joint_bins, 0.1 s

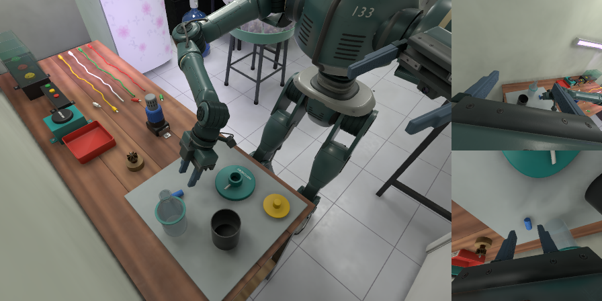R joints 73 21 -88 85 -130 80 -100, 568 -82 82, 42 -10 -90, 21 98 -1, 44. L joints 45 57 3 139 -111 79 30, 426 231 464, 87 -41 -27, -43 -90 2, 110. Torso joints 393. Base. Camera 779 278 683, -45 -45 -77, -71 70 1

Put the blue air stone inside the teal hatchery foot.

127 128 128 126 128 127 127 101 128 128 128 128 128 128 128 255 128 128 128 128
